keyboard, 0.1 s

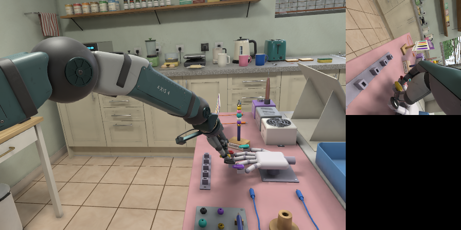R 145 390 718, 44 89 -6, 20 -3 98, 11, tips 15 28 124, 15 66 126, 6 43 72. Base. Camera 452, -2 32 95, 100 7 0

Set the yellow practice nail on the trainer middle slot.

> r10 s2 e2 j2 z2 index 0 0 -1 middle 0 1 1
